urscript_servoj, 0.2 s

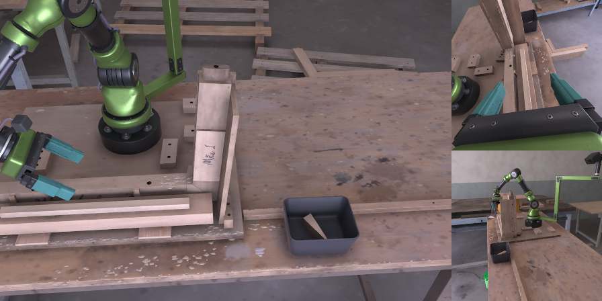R joints 52 26 -36 107 8 118 -11, 182 -274 179, 55 55 -63, 71 -70 0, 94. Camera 838 -536 834, -49 54 -68, 75 66 -1
servoj([0.9038, 0.4564, -0.6295, 1.8752, 0.1413, 2.0613, -0.1853])
rq_move(0)

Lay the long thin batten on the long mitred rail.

halt
